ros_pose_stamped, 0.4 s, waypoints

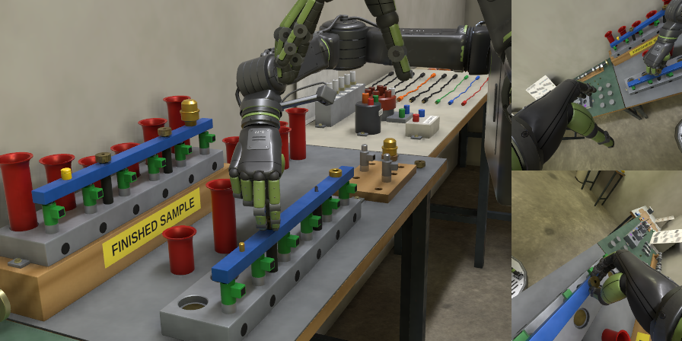R 424 146 129, -1 -1 -100, -12 99 -1, 16, tips 13 30 124, 23 62 125, 5 62 126, -9 41 57, -21 41 52. L 281 383 396, 0 0 -100, -100 0 0, 96, tips 15 12 123, 21 -106 124, 4 -106 125, -13 -107 122, -28 -104 102. Base. Camera 197 1099 519, 24 -92 -30, -97 -24 -4
right_pose: {position: {x: 0.4238, y: 0.1459, z: 0.1286}, orientation: {x: 0.060, y: -0.998, z: 0.003, w: 0.005}}
right_gripper: {position: 0.0165}
right_thumb: {thumb_x: 0.0127, thumb_y: 0.0302, thumb_z: 0.1237}
right_index: {index_x: 0.0232, index_y: 0.0619, index_z: 0.1252}
right_middle: {middle_x: 0.0045, middle_y: 0.0615, middle_z: 0.1256}
right_ring: {ring_x: -0.0095, ring_y: 0.0407, ring_z: 0.0573}
right_little: {little_x: -0.0215, little_y: 0.0414, little_z: 0.0520}
left_pose: {position: {x: 0.2815, y: 0.3829, z: 0.3957}, orientation: {x: 0.707, y: -0.707, z: 0.000, w: 0.001}}
left_gripper: {position: 0.0960}
left_thumb: {thumb_x: 0.0151, thumb_y: 0.0120, thumb_z: 0.1231}
left_index: {index_x: 0.0211, index_y: -0.1057, index_z: 0.1242}
left_middle: {middle_x: 0.0040, middle_y: -0.1062, middle_z: 0.1253}
left_ring: {ring_x: -0.0125, ring_y: -0.1069, ring_z: 0.1215}
left_little: {little_x: -0.0281, little_y: -0.1044, little_z: 0.1022}
base: {forward: 0.0000, left: 0.0000, turn_left: 0.000}

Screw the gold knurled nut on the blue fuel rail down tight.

right_pose: {position: {x: 0.4239, y: 0.1460, z: 0.1280}, orientation: {x: -0.206, y: -0.979, z: 0.000, w: 0.005}}
right_gripper: {position: 0.0016}
right_thumb: {thumb_x: 0.0184, thumb_y: 0.0563, thumb_z: 0.1139}
right_index: {index_x: 0.0214, index_y: 0.0484, index_z: 0.1204}
right_middle: {middle_x: 0.0051, middle_y: 0.0461, middle_z: 0.1186}
right_ring: {ring_x: -0.0101, ring_y: 0.0432, ring_z: 0.0557}
right_little: {little_x: -0.0213, little_y: 0.0417, little_z: 0.0516}
left_pose: {position: {x: 0.2818, y: 0.3829, z: 0.3956}, orientation: {x: 0.707, y: -0.707, z: 0.000, w: 0.001}}
base: {forward: 0.0000, left: -0.0001, turn_left: -0.001}
